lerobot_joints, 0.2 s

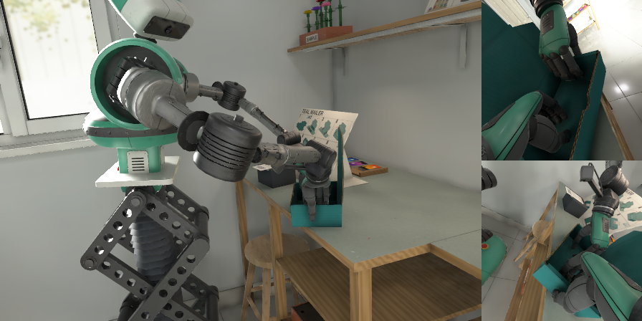R joints 59 51 -79 100 -90 48 136, 430 -101 34, 1 -1 -100, 14 99 -1, 18, tips 16 31 123, 21 66 125, 4 64 124, -12 61 122, -27 63 109. L joints 81 37 -109 94 73 -25 3, 474 29 18, 2 -2 -100, -49 87 -3, 18, tips 15 -30 124, 21 -63 125, 4 -64 125, -12 -63 122, -28 -66 109. Torso joints 288. Base. Camera 180 -1002 422, 7 97 -23, 99 -10 -9
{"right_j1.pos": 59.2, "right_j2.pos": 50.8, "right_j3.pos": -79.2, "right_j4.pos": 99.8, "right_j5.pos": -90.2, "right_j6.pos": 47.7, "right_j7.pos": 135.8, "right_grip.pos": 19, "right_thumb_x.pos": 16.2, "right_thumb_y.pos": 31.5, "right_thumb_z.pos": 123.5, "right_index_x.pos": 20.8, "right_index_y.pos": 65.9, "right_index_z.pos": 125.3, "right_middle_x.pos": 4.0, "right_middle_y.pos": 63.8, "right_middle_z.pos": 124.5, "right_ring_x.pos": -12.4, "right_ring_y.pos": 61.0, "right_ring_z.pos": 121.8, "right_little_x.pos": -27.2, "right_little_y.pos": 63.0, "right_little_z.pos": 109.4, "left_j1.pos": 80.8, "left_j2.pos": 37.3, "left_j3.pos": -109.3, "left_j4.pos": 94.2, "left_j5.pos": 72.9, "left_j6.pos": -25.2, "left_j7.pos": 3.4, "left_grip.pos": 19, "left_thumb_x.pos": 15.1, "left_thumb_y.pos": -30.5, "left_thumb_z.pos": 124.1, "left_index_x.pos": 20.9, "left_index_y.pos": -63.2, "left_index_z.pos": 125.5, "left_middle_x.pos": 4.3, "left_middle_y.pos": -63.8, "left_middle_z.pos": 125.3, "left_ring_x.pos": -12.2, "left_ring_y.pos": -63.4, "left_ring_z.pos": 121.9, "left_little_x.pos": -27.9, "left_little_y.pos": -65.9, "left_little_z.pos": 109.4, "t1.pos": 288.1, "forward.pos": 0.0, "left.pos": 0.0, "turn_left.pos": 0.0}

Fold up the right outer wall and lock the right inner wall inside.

{"right_j1.pos": 58.1, "right_j2.pos": 51.2, "right_j3.pos": -77.9, "right_j4.pos": 98.3, "right_j5.pos": -86.8, "right_j6.pos": 46.7, "right_j7.pos": 131.7, "right_grip.pos": 2, "right_thumb_x.pos": 17.0, "right_thumb_y.pos": 52.9, "right_thumb_z.pos": 116.1, "right_index_x.pos": 20.4, "right_index_y.pos": 51.4, "right_index_z.pos": 120.3, "right_middle_x.pos": 4.0, "right_middle_y.pos": 58.2, "right_middle_z.pos": 122.9, "right_ring_x.pos": -12.4, "right_ring_y.pos": 60.4, "right_ring_z.pos": 121.7, "right_little_x.pos": -27.2, "right_little_y.pos": 62.6, "right_little_z.pos": 109.4, "left_j1.pos": 78.9, "left_j2.pos": 36.6, "left_j3.pos": -109.8, "left_j4.pos": 92.5, "left_j5.pos": 72.6, "left_j6.pos": -23.1, "left_j7.pos": 2.8, "left_grip.pos": 20, "left_thumb_x.pos": 22.9, "left_thumb_y.pos": -28.9, "left_thumb_z.pos": 125.0, "left_index_x.pos": 20.9, "left_index_y.pos": -63.8, "left_index_z.pos": 125.5, "left_middle_x.pos": 4.0, "left_middle_y.pos": -63.9, "left_middle_z.pos": 125.3, "left_ring_x.pos": -12.2, "left_ring_y.pos": -63.6, "left_ring_z.pos": 122.0, "left_little_x.pos": -27.8, "left_little_y.pos": -66.2, "left_little_z.pos": 109.4, "t1.pos": 287.3, "forward.pos": 0.1, "left.pos": 0.0, "turn_left.pos": 0.0}
